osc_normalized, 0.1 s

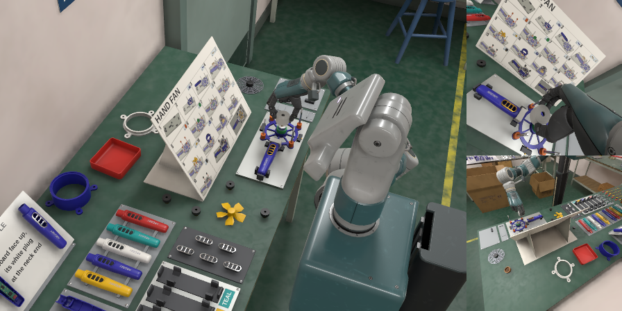R 312 -649 878, 0 0 -100, 100 3 0, 34, tips 15 23 124, 24 72 125, 6 71 125, -10 43 56, -22 42 51. Base. Camera 79 574 1963, 21 -66 -72, -94 -35 5

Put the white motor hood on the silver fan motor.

[0.007, -0.071, -0.050, 0.000, 0.000, 0.000, 0.60, 0.000, 0.000, 0.000, 0.000, 0.000, 0.000, 0.000, 0.000, 0.000, 0.000, 0.000, 0.000, 0.000, 0.000, 0.000, 0.000, 0.000, 0.000]
